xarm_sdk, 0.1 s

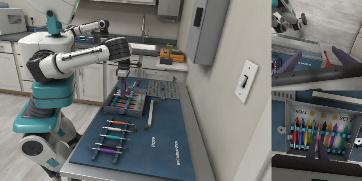R 416 -29 58, 0 0 -100, -35 -94 0, 11. L 330 400 160, 0 0 -100, 0 100 0, 128. Base. Camera 246 -973 533, 23 88 -42, 97 -22 7
right.set_servo_cartesian([415.8, -29.4, 57.6, -179.8, -0.2, -20.6])
right.set_gripper_position(72)
left.set_servo_cartesian([329.5, 400.1, 159.8, -179.9, -0.1, -180.0])
left.set_gripper_position(850)
base.move(0.0, 0.0, 0.0)

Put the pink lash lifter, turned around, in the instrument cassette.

right.set_servo_cartesian([415.7, -29.4, 42.6, -179.7, -0.2, -20.5])
right.set_gripper_position(0)
left.set_servo_cartesian([329.4, 400.1, 159.8, -179.9, -0.1, -180.0])
base.move(-0.1, 0.0, 0.0)
